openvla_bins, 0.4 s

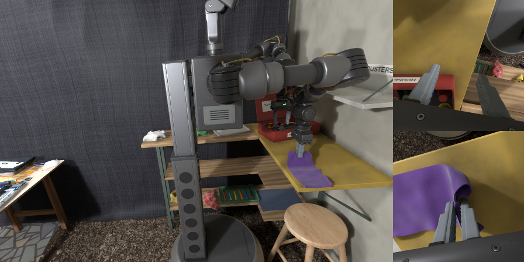R 492 110 969, 8 93 35, 3 -36 93, 9. L 463 -48 1105, 8 93 36, -100 8 2, 55. Base. Camera 548, -8 -93 -36

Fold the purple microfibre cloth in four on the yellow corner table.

126 123 106 133 128 128 11 128 128 128 128 128 128 127 128 128 128
